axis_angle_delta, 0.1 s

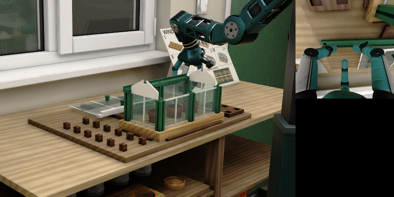R 501 321 987, 10 20 -97, -28 95 17, 46, tips 0 -31 152, 27 16 152, -27 16 152. Base. Camera -1211 400 1380, 97 3 -25, 4 -100 3

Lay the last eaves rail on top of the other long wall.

position: -0.1 -0.1 -0.9; rotation: -0.46 -0.14 0.88 1.7; gripper: 4.6; thumb: 0.0 0.0 0.0; index: 0.0 0.0 0.0; middle: -0.1 0.0 0.0
base: 0.0 0.0 0.0
